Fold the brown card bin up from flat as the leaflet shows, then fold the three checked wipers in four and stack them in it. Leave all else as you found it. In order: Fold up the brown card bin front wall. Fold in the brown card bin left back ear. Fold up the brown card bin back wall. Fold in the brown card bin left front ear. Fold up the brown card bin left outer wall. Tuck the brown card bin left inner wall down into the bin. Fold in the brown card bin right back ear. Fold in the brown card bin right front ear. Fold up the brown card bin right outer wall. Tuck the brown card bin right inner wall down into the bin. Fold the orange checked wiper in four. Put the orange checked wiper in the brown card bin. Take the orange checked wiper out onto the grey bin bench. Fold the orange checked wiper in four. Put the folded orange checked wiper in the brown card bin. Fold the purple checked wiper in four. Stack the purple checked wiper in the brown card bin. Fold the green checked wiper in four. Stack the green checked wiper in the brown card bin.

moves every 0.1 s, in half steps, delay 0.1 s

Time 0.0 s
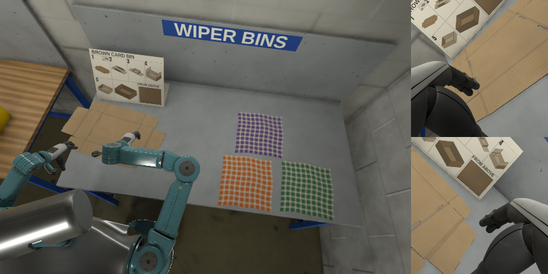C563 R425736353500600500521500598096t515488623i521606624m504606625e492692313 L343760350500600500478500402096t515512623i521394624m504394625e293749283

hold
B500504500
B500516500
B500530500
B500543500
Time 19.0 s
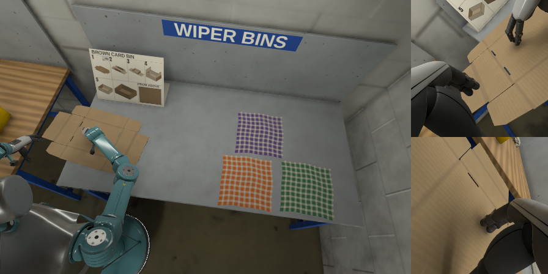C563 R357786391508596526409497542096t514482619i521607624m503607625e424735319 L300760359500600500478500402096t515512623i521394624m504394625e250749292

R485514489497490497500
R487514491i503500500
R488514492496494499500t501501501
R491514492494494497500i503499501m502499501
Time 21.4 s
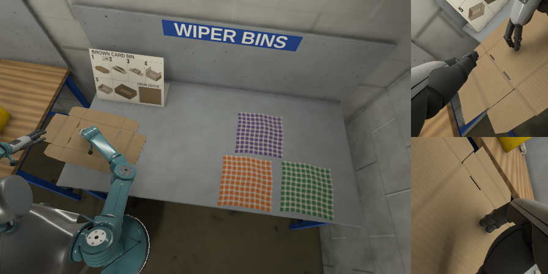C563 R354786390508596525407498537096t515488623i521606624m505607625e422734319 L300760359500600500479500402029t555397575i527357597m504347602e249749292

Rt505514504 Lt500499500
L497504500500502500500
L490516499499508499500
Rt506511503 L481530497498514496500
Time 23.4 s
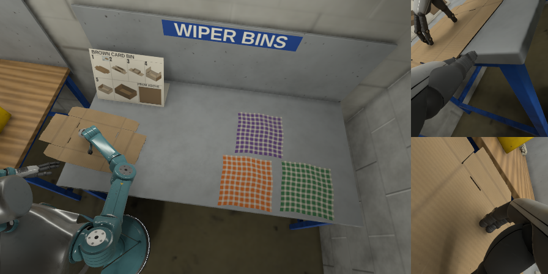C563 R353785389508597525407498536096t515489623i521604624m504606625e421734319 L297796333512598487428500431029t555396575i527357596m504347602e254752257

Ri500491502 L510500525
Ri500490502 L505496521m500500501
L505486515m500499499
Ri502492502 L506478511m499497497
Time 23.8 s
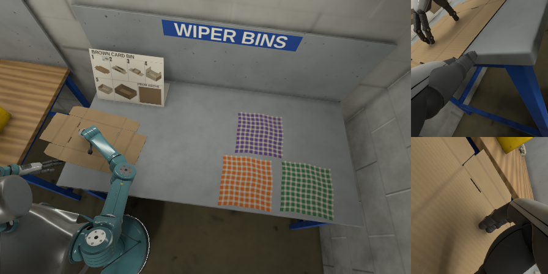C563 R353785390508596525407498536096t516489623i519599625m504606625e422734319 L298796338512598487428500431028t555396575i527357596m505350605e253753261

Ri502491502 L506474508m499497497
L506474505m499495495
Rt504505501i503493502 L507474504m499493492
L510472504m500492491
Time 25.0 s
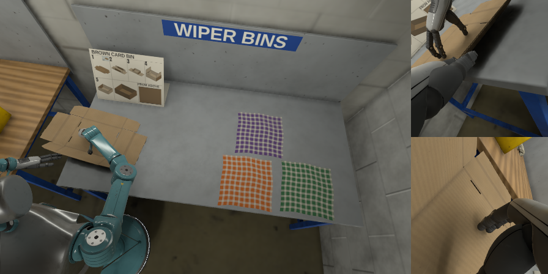C563 R353785390507596525407497537096t516490623i521598626m504606625e422735319 L304782341512598487428499431029t555396575i527357596m504347603e250751270

Ri503496501 L512484514
Rt502502500i503495501 L509486511m502495493
Ri503494502
R501512496i502495501
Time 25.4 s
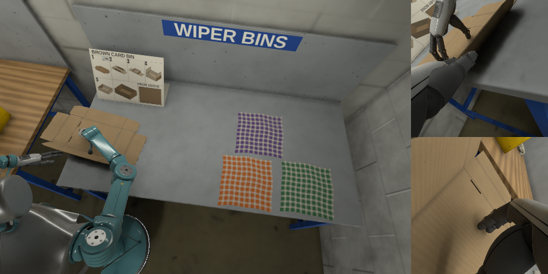C563 R354785390507596525407497537096t517491622i521598626m504606625e422735319 L305779343512598487428499431029t555396575i527357596m504347602e250751273

Ri502494502 Lm501494492
Ri502495501
Ri502496501
Ri502497500
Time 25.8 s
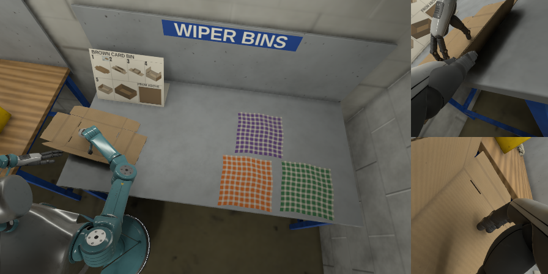C563 R354785390507597525407497537095t517491622i521597627m504606625e422735319 L305779343512598486428499431029t555396575i527357596m505347602e250751273

Lm500495493
Rt502502501i502498500 Lm500495494
hold
Ri501497501 Lm500496495
Lm500495494
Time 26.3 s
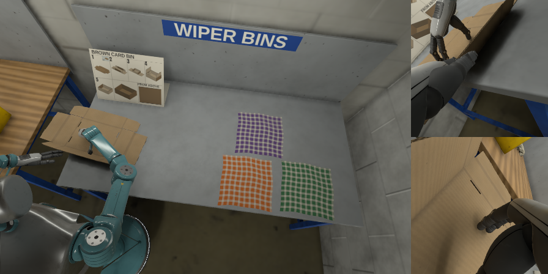C563 R354785389507597525407497537095t516491623i521597626m504606625e422735319 L305779343512598486428499431029t555396575i527357596m505347602e250751274

Ri501496501
Ri501497500
Lm500495493
Lm500494492
Ri501497501
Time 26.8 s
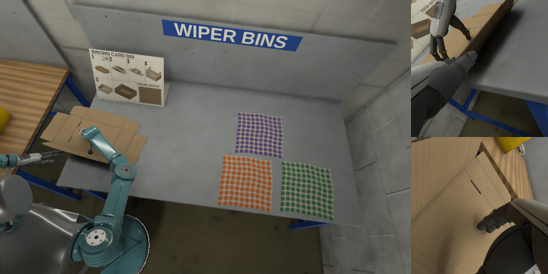C563 R353785389507597525407498537095t516492623i521598626m504606625e422735319 L305779343512598486428499431029t555396575i527357596m505346602e250751274

Ri501496501 Lm500495493
Lm500495493
Rt503501500i501495501
L500498503m500496495
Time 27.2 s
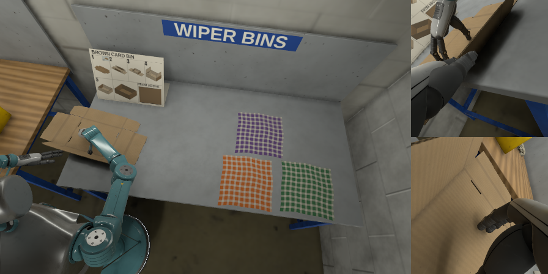C563 R353785389507597525407498537095t516492623i521598626m504606625e422734319 L305779343512598487428499431030t555396575i527357596m505345600e250751274

Lm499496494
Ri501494501
Lm499497495
Lm499497495
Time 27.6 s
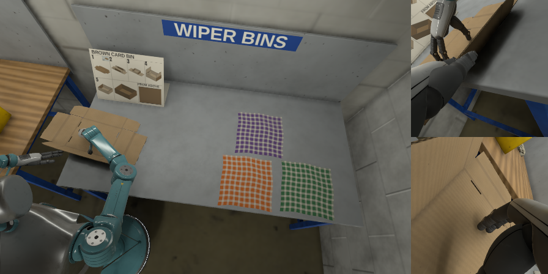C563 R353785389507597525407498536095t516492623i521597626m504606625e422735319 L305779343512598487428499431030t555396575i527357596m505346602e249751274

Ri501493501 Lm499497495
Lm499496493
Ri501493502 Lm498495492
hold
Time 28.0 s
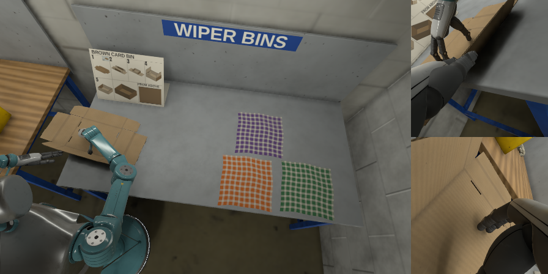C563 R353785389507597525407497536095t516491623i521597626m504606625e422735319 L305779343512598487428500431029t555396575i527357596m505348604e249751274

Lm498495491
Ri501494501 Lm498495491
Ri501495501 Lm498495490
Lm498494489
Ri501496500 Lm498494488
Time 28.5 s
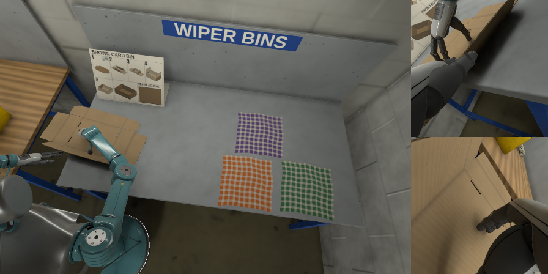C563 R353785389507597525407497536094t516492623i521596627m504606625e422735319 L305779343512598487428500431029t555396575i527357596m505347602e250751273

Ri501497500 L501500501500500500500m498495490
Ri501498500 Lm498495491
Ri501496501
Ri501497501 Lm499495494
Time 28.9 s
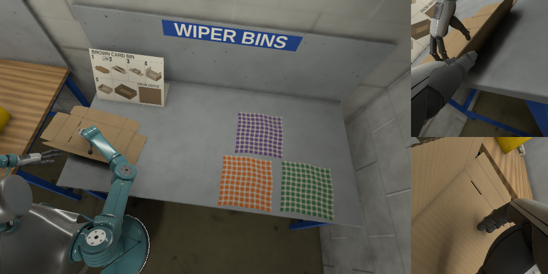C563 R353785389507597525407497536094t516492623i521597626m504606625e422735319 L305779343511598486427499431029t555396575i527357596m503347597e249751274

Lm500495495
L500498503m500495496
Lm501496497
hold
Ri501498500 Lm501496497
Lm501497497
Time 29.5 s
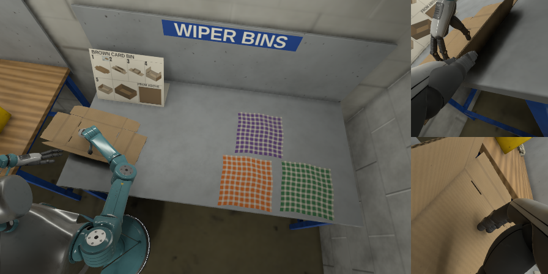C563 R353785389507597525407498536094t516492623i521597626m504606625e422735319 L305779343512598487428499431030t555396575i527357596m504345598e249751274

Lm501497497
Ri502497501
Ri502496501 Lm500497498
hold
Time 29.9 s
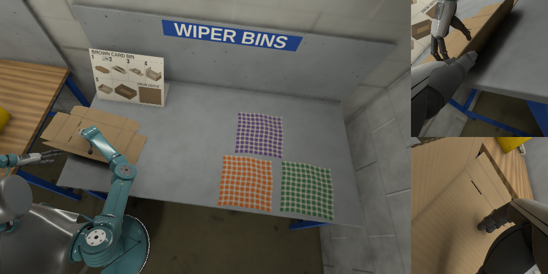C563 R354785389507597525407498536094t516492623i521597626m504606625e422734319 L305779343512598487428499431030t555396575i527357596m504345599e249751274

Ri501497501 Lm500498498
Lm500497497
L503500503
L509502505m500497496
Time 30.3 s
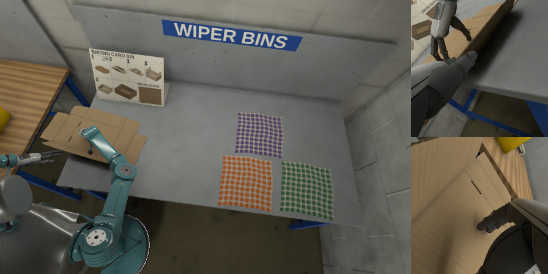C563 R353785389507597525407498536094t516492623i521597627m504606625e422735319 L306779343512598487428500431030t555396575i527357596m504346601e250751274

Ri502498500 L515500508503502500500m500498497
Ri502499500 L519500509m500498497e510512509
Ri502500500 L522500509501500499500m500496495e511514512
L523500507501500499500
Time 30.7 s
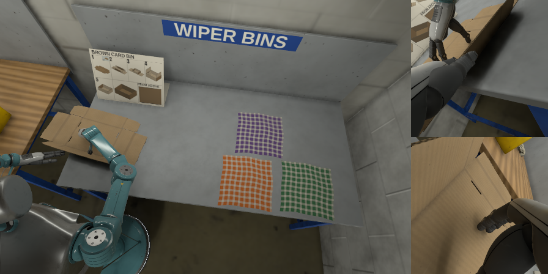C563 R354785389507596525407498537094t516492623i521597626m504606625e422735319 L309779344512599488427500431028t555396575i527357596m505349606e251753276

L523496507
L523492507
L523492507m500494492
L523492510
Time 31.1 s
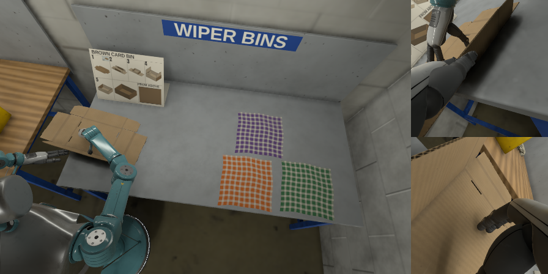C563 R354785389508596525407498537094t516492623i521597626m504606625e422735319 L314778345512599488427500432028t555396575i527357596m505349606e252754280

L522492512m499494491
Ri502500500 L520492513m499493490
L522494514m499492489
L521496516m500492488
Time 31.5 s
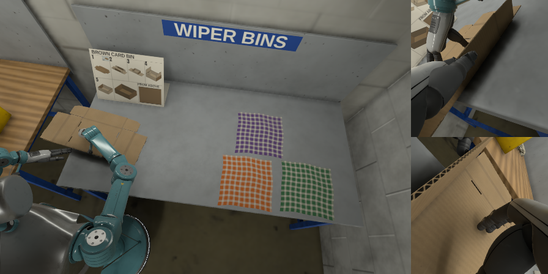C563 R354785389508596525407498537094t516492623i521598626m504606625e422735319 L318777347512599488427500432028t555396575i527357596m504350606e254755285

Ri501501500 L518498519m500492488
L515498522m500492488
L512500522m499493488
R500512497 L508502524m499493487
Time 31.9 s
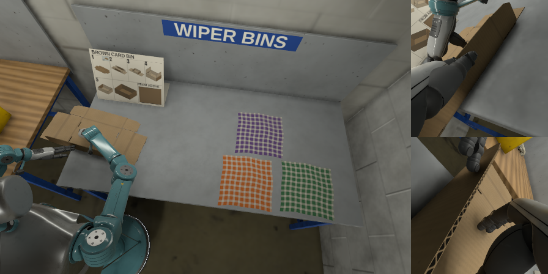C563 R354785389508597525407498537094t516493623i521598626m504606625e422735319 L321776351512599488427501432029t555396575i527357596m505347603e256756290

L505504521m499493486
Ri502501499 L505504518m498493486
Ri502502499 Lm498495489
hold
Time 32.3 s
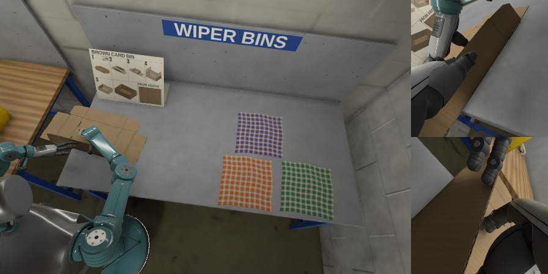C563 R354785389508597525407498537095t516493623i521598626m504606625e422735319 L322777354512599489427501432032t555396575i527357596m506342592e257757292

R500512497 Lm497498497
Ri501500500 Lm497498499
Ri501499500 Lm497500503
Ri501498501 L500502503m497501503
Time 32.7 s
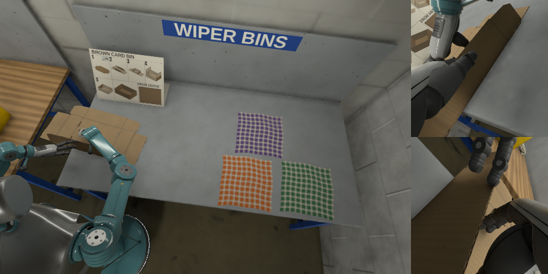C563 R354785389508597525407498536095t516493623i521599625m504606625e422735319 L322777354512599489427501432032t555396575i527357596m505341591e257757292

Ri501497501 Lm497501504
Lm497502504
Ri501496501 Lm497502504
Ri501496501 Lm497503505
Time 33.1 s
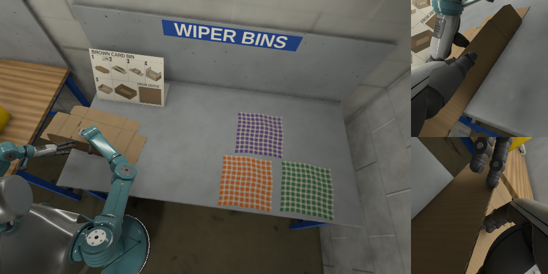C563 R353785389507597525407498536095t516492623i521598626m504606625e422735319 L322777355513599490427502432032t555396575i527357596m504341594e257757292

Ri501495501 Lm497503505
Lm497504506
hold
Lm497504506
Ri500495501 L497504494m497505507
L494506489496498502500m497506508
Ri500494501 L491506481494498503500m498507509
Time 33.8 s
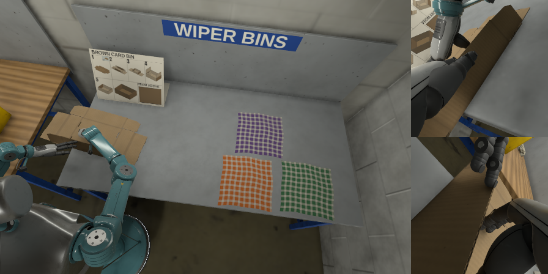C563 R353785389507597525407498536095t516492623i521598626m504606625e422735319 L322776354513599490427503432032t555396575i527357596m504342596e257757291

L489510476492498503500m497508510
L489510474m497509512
Ri501493502 L489512471493498505500m496511513
R501514499 L489516471m496512514
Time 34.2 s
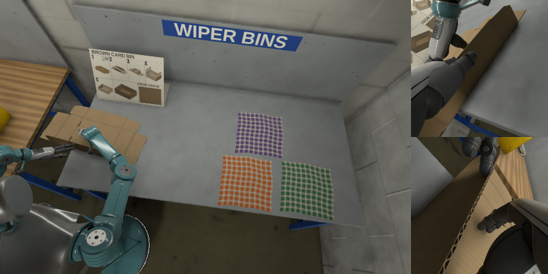C563 R353785389507597525407498536095t516492623i520597626m504606625e422735319 L321776349514598490427503431032t555396575i527357596m506341594e254756285

Ri501494501 L489520471m496512514
Ri501495501 L489522476m495512513
Ri501496500 L491524483m494513514
L495522490m493514514
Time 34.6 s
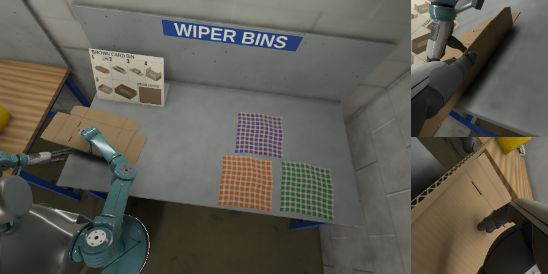C563 R353785389507596525407497536095t516492623i520597627m504606625e422735319 L319777344515598492427506431031t555396575i527357596m507344599e253755278

Ri502497500 Lm492513513
Ri502495501 Lm492512511
Ri502494502 L497522500m491512511
Ri501493502 Lm491510508
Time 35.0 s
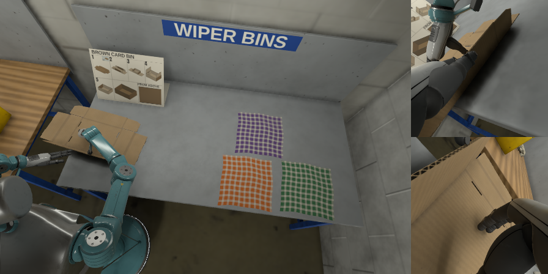C563 R353785389507596525407498536095t516492623i520597626m504606625e422735319 L319777343516598493427507432030t555396575i527357596m507346602e253755277

Ri502495501 Lm490510509
Ri502496500 Lm490508507
Ri502497500 Lm491511510
L497512500m491511510
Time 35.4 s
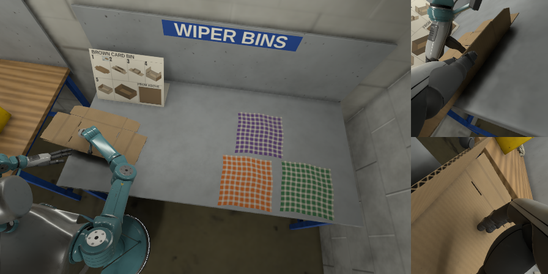C563 R353785389507596525407497536095t516492623i521597626m504606625e422735319 L319777343516598493427506432032t555396575i527357596m505341595e253755278

Ri501494502 L497504500m492512512e503500527
L496496499m492514514e501500525
L494490497m493514514
Ri501497500 L494490495m493513512
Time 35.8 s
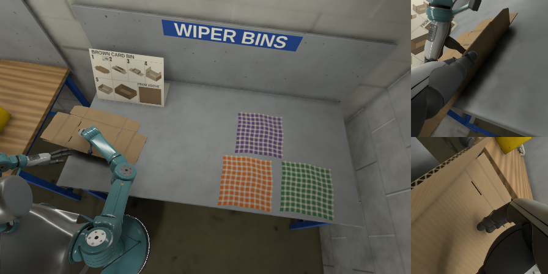C563 R353785389507596525407497536094t516492623i521596627m504606625e422735319 L319775343514599490427504432030t555396575i527357596m503346599e253755280

Ri501498500 L494494492m494511510
Ri501499500 L492498485m495508507
R503512497 L493498478m497506506
Ri501499500 L495500479m499501502
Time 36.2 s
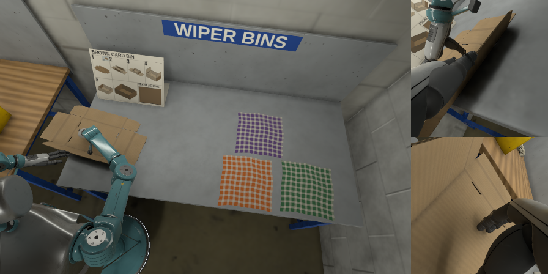C563 R353785389507597525407497536094t516492623i521597626m504606625e422735319 L318774340512598488428501431024t555396575i527357596m498358610e252754278

L496502483m506493495
Ri501499500 L495502490m507490492
Ri501498501
Ri501499500 Lm503495496
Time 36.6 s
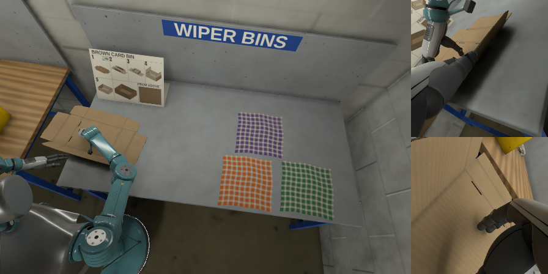C563 R353785389507597525407498536094t516492623i521597626m504606625e422735319 L317774337512598487428500431027t555396575i527357596m503351606e251753276

Ri501498500 Lm501496497
Ri501499500
Ri501497501
Ri501496501
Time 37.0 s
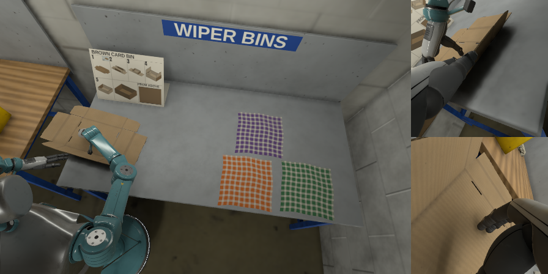C563 R353785389507597525407498536094t516493623i521597626m504606625e422735319 L317774337512598487428499431030t555396574i527357596m504346602e251753276

L500500500
Ri501498500
Ri501497501
Ri501498501
Ri501497501
hold
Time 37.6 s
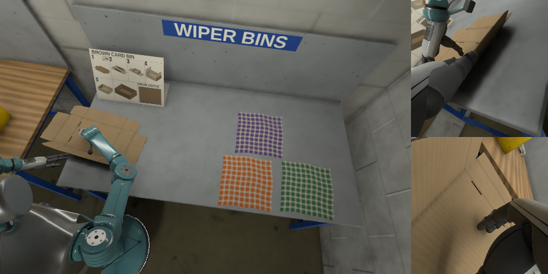C563 R353785389507597525407498536094t516492623i521597627m504606625e422735319 L317773336512598487428499431029t555396574i527357596m504346602e251753276

Ri501498500
hold
Ri501499500
Ri501498500
Ri501497501
hold
Ri501496501
Ri501498500
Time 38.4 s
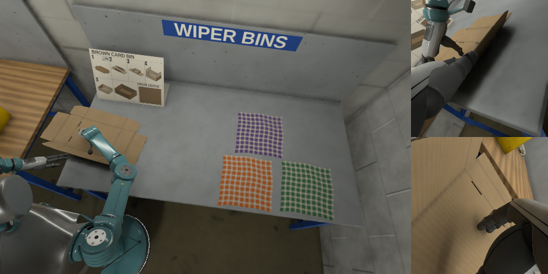C563 R353785389507597525407498536094t516492623i521597626m504606625e422735319 L317773336512598487428499431029t555396574i527357596m504346602e251753276

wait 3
Ri500497501
hold
Ri500496501
R501512499i501495501
R501510499i501496501 L499504499
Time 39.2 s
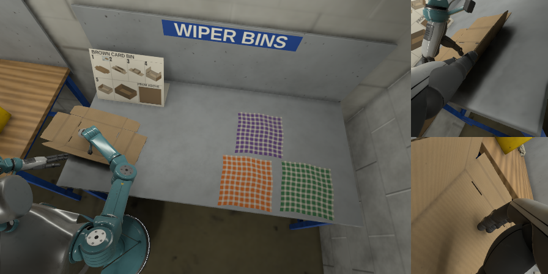C563 R353785389507597525407498536094t516492623i521597626m504606625e422735319 L317773336512598487428499431029t555396574i527357596m504346602e251753276

R503506500 L493510496
R506500500e507490504 L488514492
R508494500e512484508 L482520490
R510492501t500499501e513486506 L484526491
